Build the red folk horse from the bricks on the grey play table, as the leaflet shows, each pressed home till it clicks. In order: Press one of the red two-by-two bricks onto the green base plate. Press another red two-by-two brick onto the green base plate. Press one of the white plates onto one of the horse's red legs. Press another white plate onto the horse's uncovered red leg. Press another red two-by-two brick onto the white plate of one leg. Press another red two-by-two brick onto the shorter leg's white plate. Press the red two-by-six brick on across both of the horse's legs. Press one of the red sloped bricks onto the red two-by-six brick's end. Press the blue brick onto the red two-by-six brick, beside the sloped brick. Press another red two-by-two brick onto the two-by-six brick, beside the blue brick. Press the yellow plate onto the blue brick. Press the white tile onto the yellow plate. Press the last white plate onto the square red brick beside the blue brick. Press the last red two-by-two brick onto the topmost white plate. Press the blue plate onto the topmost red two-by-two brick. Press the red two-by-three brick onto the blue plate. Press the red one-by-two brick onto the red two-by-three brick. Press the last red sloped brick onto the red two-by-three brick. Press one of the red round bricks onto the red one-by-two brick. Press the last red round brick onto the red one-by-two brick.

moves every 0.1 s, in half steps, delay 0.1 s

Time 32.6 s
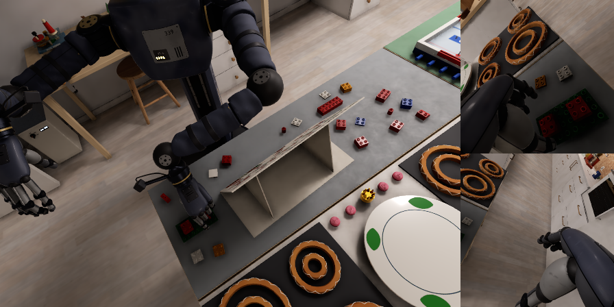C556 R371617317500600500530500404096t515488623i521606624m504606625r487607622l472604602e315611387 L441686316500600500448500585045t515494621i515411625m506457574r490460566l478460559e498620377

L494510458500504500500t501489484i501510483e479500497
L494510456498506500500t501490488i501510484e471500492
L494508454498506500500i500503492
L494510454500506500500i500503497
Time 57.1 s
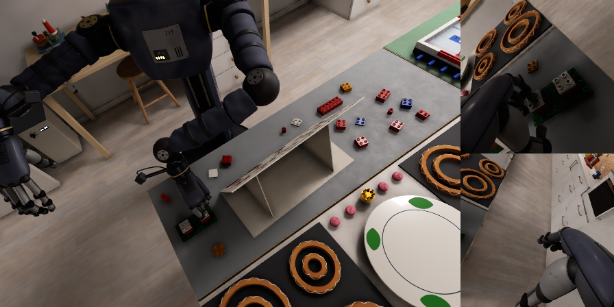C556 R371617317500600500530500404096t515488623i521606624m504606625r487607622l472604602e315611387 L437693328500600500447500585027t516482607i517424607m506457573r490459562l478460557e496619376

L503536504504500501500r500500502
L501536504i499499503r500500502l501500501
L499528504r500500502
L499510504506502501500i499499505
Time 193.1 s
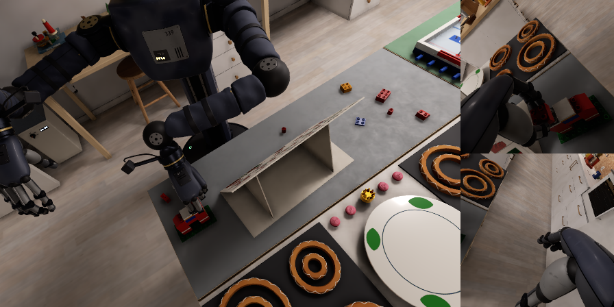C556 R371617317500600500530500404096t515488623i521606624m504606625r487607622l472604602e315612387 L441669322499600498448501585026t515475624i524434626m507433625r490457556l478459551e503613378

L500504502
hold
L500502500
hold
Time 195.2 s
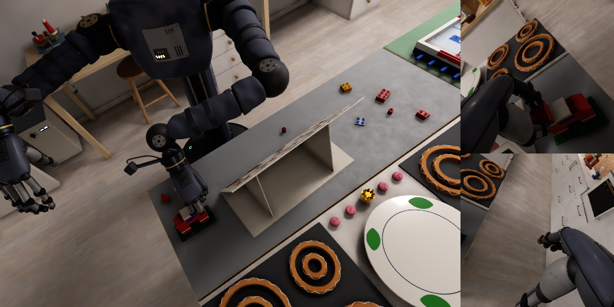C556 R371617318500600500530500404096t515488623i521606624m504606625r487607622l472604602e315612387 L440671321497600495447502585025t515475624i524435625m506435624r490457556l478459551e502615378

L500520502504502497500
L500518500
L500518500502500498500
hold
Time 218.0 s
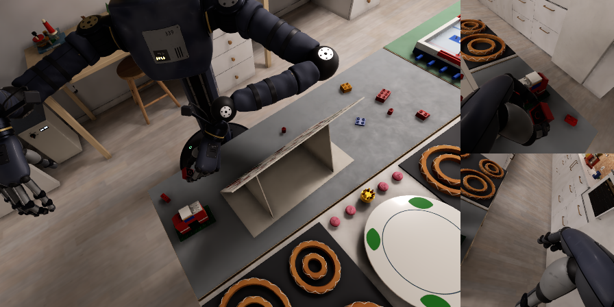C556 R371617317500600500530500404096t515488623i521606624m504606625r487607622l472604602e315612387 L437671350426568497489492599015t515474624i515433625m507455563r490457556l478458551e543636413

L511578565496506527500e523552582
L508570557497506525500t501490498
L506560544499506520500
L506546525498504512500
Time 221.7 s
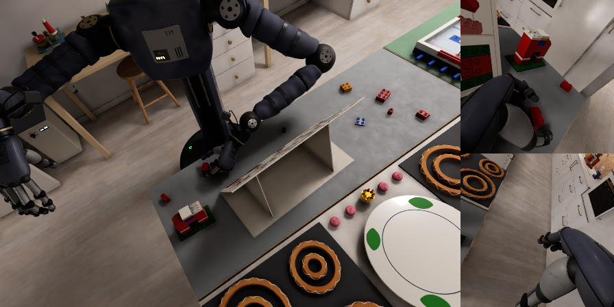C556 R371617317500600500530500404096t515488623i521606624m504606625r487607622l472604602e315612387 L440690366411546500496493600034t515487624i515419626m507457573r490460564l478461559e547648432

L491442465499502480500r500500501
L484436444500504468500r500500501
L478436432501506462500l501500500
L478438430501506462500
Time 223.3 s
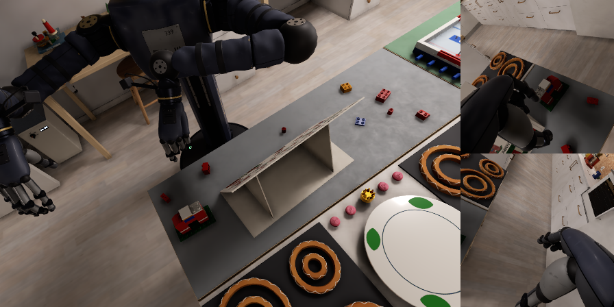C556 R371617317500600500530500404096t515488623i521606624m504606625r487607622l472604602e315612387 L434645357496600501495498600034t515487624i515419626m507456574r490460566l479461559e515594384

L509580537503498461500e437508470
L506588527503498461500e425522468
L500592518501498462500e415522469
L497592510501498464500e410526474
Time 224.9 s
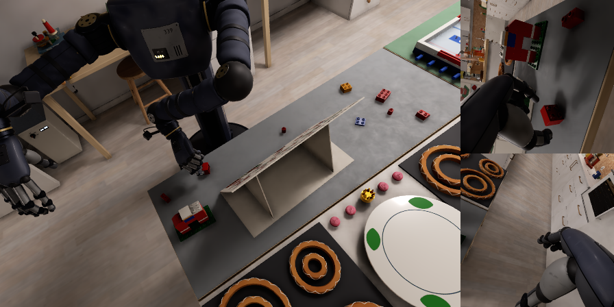C556 R371617317500600500530500404096t515488623i521606624m504606625r487607622l472604602e314611387 L439690366553585504494500600029t515484624i515423626m507456574r490460566l479461559e480611374

L500524500t500496500i500506500
L498512500i500506500
L500504500t500496500i500506500
Lt500496500i500506500
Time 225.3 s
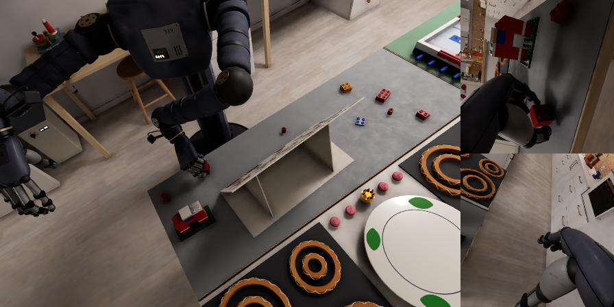C556 R371617317500600500530500404096t515488623i521606624m504606625r487607622l472604602e314611387 L439695366553585503494500600022t515480624i515429626m507456574r490460566l479461559e480613374

Lt500496500i500507500
Lt500495500i500507500
Lt500496499i500506498
Lt501488497i502512496m500500498r500499498l500500498
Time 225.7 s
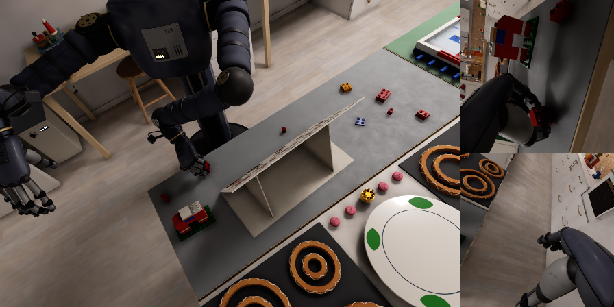C556 R371617317500600500530500404096t515488623i521606624m504606625r487607622l472604602e314611387 L439695366553585503494500600017t515477625i515434627m507456574r490460566l479461559e480613374

Lt501480494i503519493m500500497r500500497
Lt501478494l501500497
L500498500i503520493m500500497r500500497
L500488500499500506500m500500497r500500497l501500498
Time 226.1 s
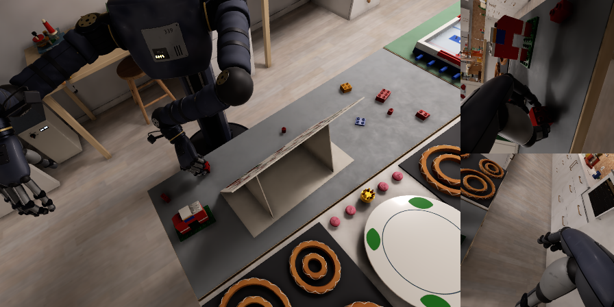C556 R371617317500600500530500404096t515488623i521606624m504606625r487607622l472604602e314611387 L439695366553585503494500600015t515476624i515435625m507456571r490460563l479461557e480613374

L500478500498500514500m500500497r500500497l500500498
L504478501499500522500m500500497r500500497l500500498
L506484501498500531500e559480504
L506488499497500537500t502479494m500500497r500499497l500499498
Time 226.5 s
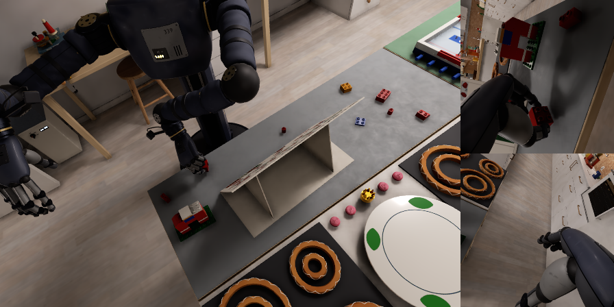C556 R371617317500600500530500404096t515488623i521606624m504606625r487607622l472604602e315611387 L439691366542591503494500600015t515476624i515435625m507456567r491460560l479461554e489609374

L504492501499500536500
L504494501499500536500m500500497l500499498
L504496501499500536500m500499498r499499499
L506498501497500535500e572508524
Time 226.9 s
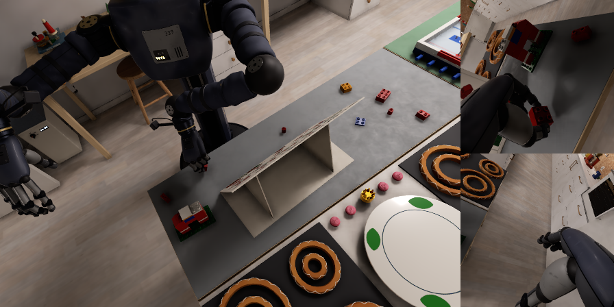C556 R371617317500600500530500404096t515488623i521606624m504606625r487607622l472604602e315611387 L439690366515599501494500600015t515476624i515435625m507456564r491459557l479459552e505610378

L506500501497500535500
L504502501499500536500r500499499l500499499
L504502501499500536500e570518537
L506502499497500537500
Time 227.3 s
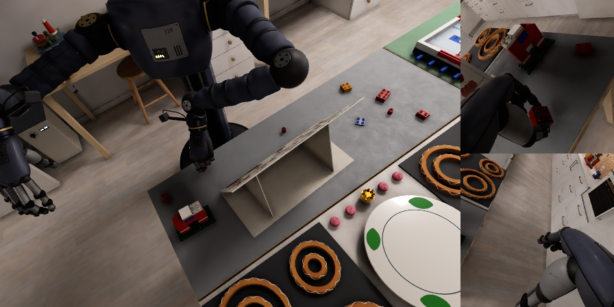C556 R371617317500600500530500404096t515488623i521606624m504606625r487607622l472604602e314611387 L439690366484599499494500600016t515476624i515435625m507455563r490458556l478459551e520613385

L506504499497500537500
L504506501499500536500
L504506501499500536500e553528549
L504506501497500537500
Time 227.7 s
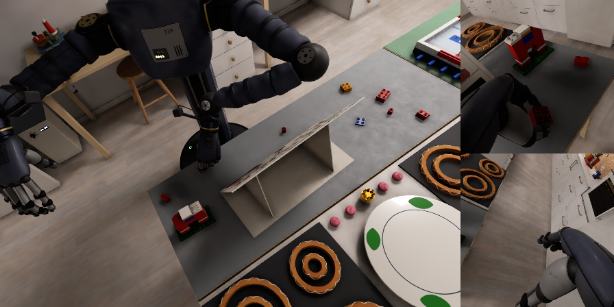C556 R371617317500600500530500404096t515488623i521606624m504606625r487607622l472604602e314611387 L438691366461592498494499600016t515476624i515435625m507455563r490458556l478458551e533619396

L504508501497500535500
L504508501497500535500
L504508499497500537500e533534552
L504508499499500536500
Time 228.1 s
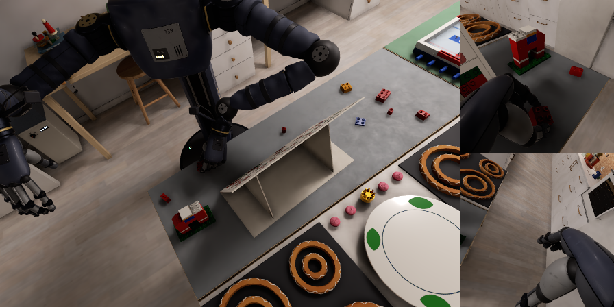C556 R371617317500600500530500404096t515488623i521606624m504606625r487607622l472604602e314611387 L438692366438578496494500600016t515476624i515435625m507455563r490458556l478458551e542627407

L504508501499500536500
L504508499497498537500
L504510499499500535500
L502512502499500520500
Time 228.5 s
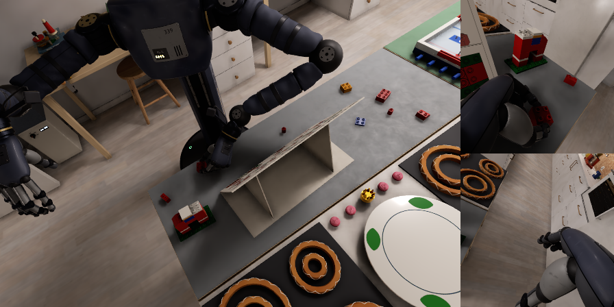C556 R371617317500600500530500404096t515488623i521606624m504606625r487607622l472604602e314611387 L438693366417556496495499600016t515476624i515435625m507455563r490458556l478458551e546637419

L500514502e499528524
L500512500e498522516
L500510500e497516510
L500508500e497512508
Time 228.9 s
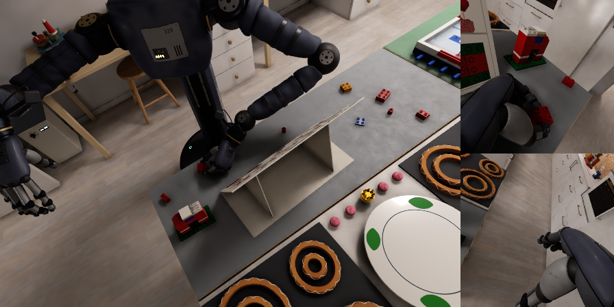C556 R371617317500600500530500404096t515488623i521606624m504606625r487607622l472604602e314611387 L439695367416554495494500600016t515476624i515435625m507455563r490458556l478458551e546642423

L500506500e497510508
Le499508504
hold
hold
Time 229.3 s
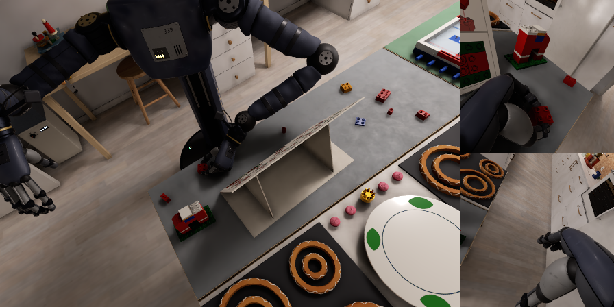C556 R371617317500600500530500404096t515488623i521606624m504606625r487607622l472604602e314611387 L439696367416555495494500600016t515476624i515435625m507455563r490458556l479458551e546643424

hold
Lt501485496i502515495r500499500
Lt501495499i501505499
Lt500501500i500499500r500501500
Lt500502500i500498500r500501500
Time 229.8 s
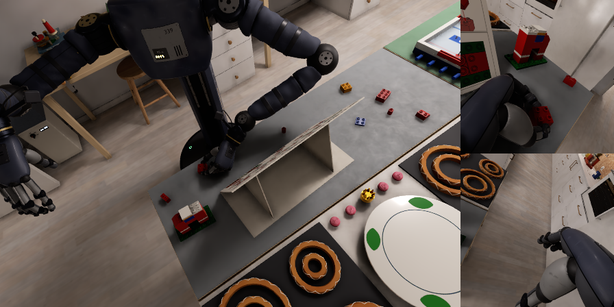C556 R371617317500600500530500404096t515488623i521606624m504606625r487607622l472604602e314611387 L439696366416555495494500600018t515478624i515434626m507455563r490458556l479458550e546643424

Lt500503500i500497500
Lt500504500i500496500
Lt500507500i500490500m500501505r500501502l500502503
Lt500504500i500492500m500502507r500501506l500502506
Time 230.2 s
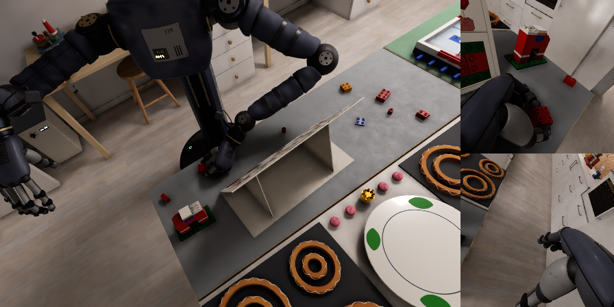C556 R371617317500600500530500404096t515488623i521606624m504606625r487607622l472604602e314611387 L439696367416555495494500600025t515482624i515428626m507456564r491459556l479459551e546643424

Lm499502507l500502506
Lm499500506l500501509
Lr499500502l499500508
Lm500499503r499500502l499499508
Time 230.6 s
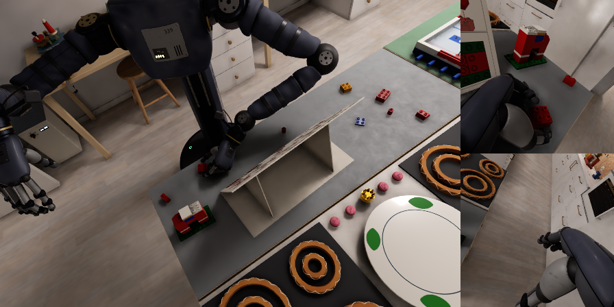C556 R371617317500600500530500404096t515488623i521606624m504606625r487607622l472604602e314611387 L438696367417555495494500600029t515484624i515423626m506457573r490459563l479462559e546643424

L500502498r500500502
L500490498r500500502l499499504
L499476496
L500462498
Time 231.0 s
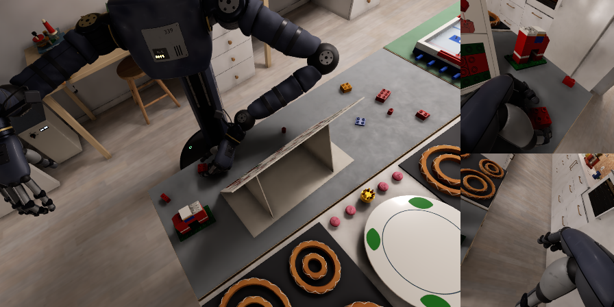C556 R371617317500600500530500404096t515488623i521606624m504606625r487607622l472604602e314611387 L438692366416554495494500600029t515484624i515423626m506456574r490459566l478461564e546641423

L500460502l500500498
L500474502
hold
Ll501500498
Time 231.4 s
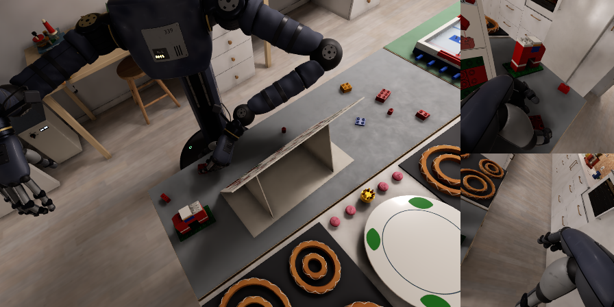C556 R371617317500600500530500404096t515488623i521606624m504606625r487607622l472604602e314611387 L439688367416554495494500600029t515484624i515423626m506456574r490459566l478461562e548638423

hold
hold
Lt500503501i501496501m500500504l500500499
Lt500511502i501489501m499496521
Lt500521500i505478500m498475542
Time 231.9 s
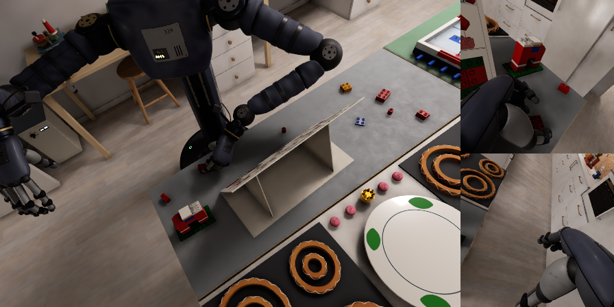C556 R371617317500600500530500404096t515488623i521606624m504606625r487607622l472604602e314611387 L439688367416554495494500600032t515486625i515421626m506457577r490459566l478461561e548638423

Lt500524498i506479499m500452544
Li506483497m501443528l501500499
Lt500509498i505492498m502464509
Lm501481500
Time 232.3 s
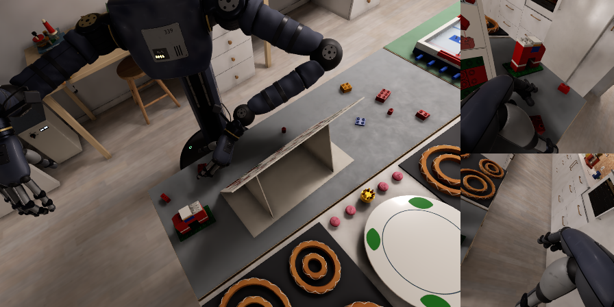C556 R371617317500600500530500404096t515488623i521606624m504606625r487607622l472604602e314611387 L439688367416554495494500600095t515511623i522397625m506405626r490459566l479461560e548638423

hold
L498498500t500497501i500504501m500505500
L496496501501500490500t500489501i500512501m500513500
L496494501501500478500i500511500m500513500e492464459
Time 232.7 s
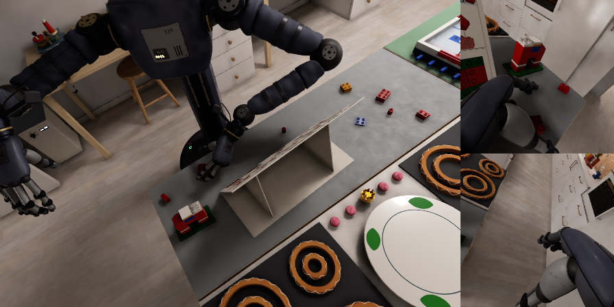C556 R371617317500600500530500404096t515488623i521606624m504606625r487607622l472604602e314611387 L438687367418556495494500600091t515508624i524401627m506402625r490459565l479461560e547637421

L494492501502500469500t500488500i500507499m500512500
L494494501501500465500t500489500i500508499m500512500
L496496501503500463500t500488500i500511500m500506500
L496496501503500463500t500494500i500510500m500505500
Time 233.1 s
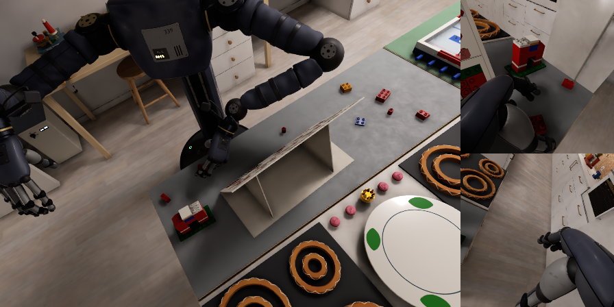C556 R371617317500600500530500404096t515488623i521606624m504606625r487607622l472604602e314611387 L438687367431573496494500600066t515495624i524412625m506416625r490459565l479461560e544629410

L494496501501500465500t500496500i500505500m500503500e466468444
L494496501501500465500t500501500i500500499m500501500
L494496501503500465500t500494500i500502500m500503500l500500499
L492498501503500465500t500498500i500501500m500501500l500500499
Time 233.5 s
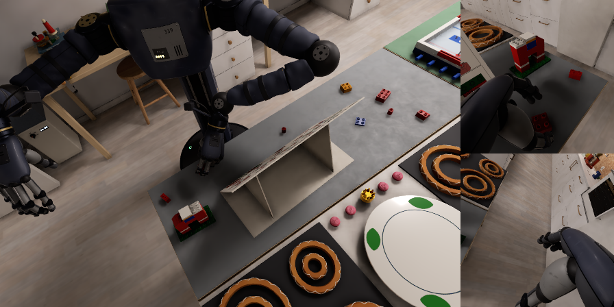C556 R371617317500600500530500404096t515488623i521606624m504606625r487607622l472604602e314611387 L438687367453588497494500600056t515490624i524419625m506418625r490459565l479461560e535623398

L494498499501502464500t500495500i500503500m500503500
L494498499501502464500t500499500i500499500m501500500r500500501l500500501e440472448
L494498501503500465500t500500499i500499500m500499500
L494500501503498465500t500501500i500499500m500499500
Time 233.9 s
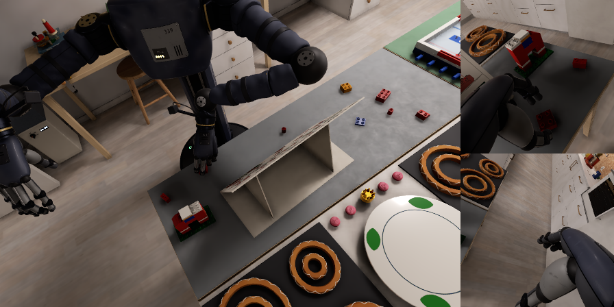C556 R371617317500600500530500404096t515488623i521606624m504606625r487607622l472604602e314611387 L437687367478598499494500600050t515486624i524420625m507420625r490459566l479461560e523617388

L494502501502500469500
L494502499500500474500
L498502500500500484500
hold
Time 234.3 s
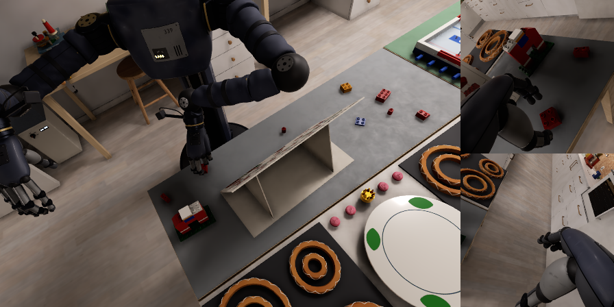C556 R371617317500600500530500404096t515488623i521606624m504606625r487607622l472604602e314611387 L437687367499600500494500600052t515487624i524420625m506420625r490459566l479461560e513616382

hold
L500500500
L498502500t500496500i500504500m500504500
L498514500t500495500i500505500m500505500
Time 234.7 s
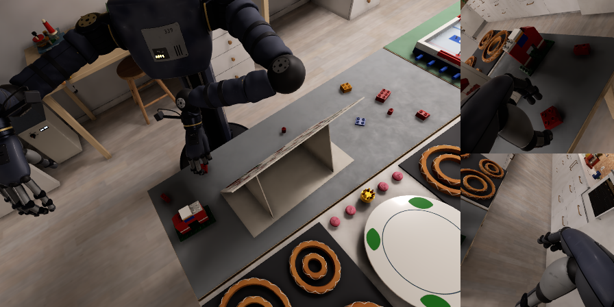C556 R371617317500600500530500404096t515488623i521606624m504606625r487607622l472604602e314611387 L437687367500600500494500600052t515487624i524420625m506420625r490459566l479461560e512616382

L498528500t500495500i500505500m500505500e494514499
L498534500t500495500i500505500m500505500e492512497
L498530500t500496500i500505500m500505500e492516499
L500520500t500496500i500504500m500505500
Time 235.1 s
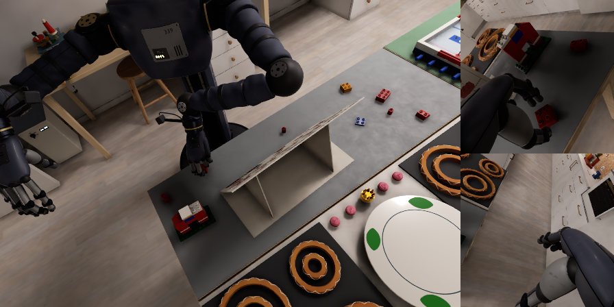C556 R371617317500600500530500404096t515488623i521606624m504606625r487607622l472604602e314611387 L437694367500600500494500600038t515480624i524427625m506427625r490459566l479461560e511619381

L500512502t500496500i500504500m500505500
Lt500496500i500504500m500505500
Lt500495500i500504500m500505500
Lt500498500i500504500m500505500
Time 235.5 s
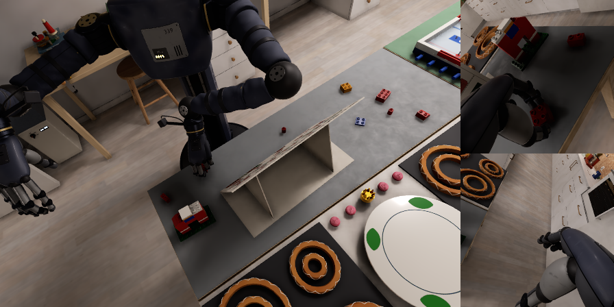C556 R371617317500600500530500404096t515488623i521606624m504606625r487607622l472604602e314611387 L437695367500600500494500600029t515477625i524432625m506432625r490459566l479461560e511620382

Lt500496499i500501500m500501499
Lt501488497i499504499m500504498r500500498l500500498
Lt501480495i499507498m500507497r500500497l501500497
Lt502479494i499509497m499510496
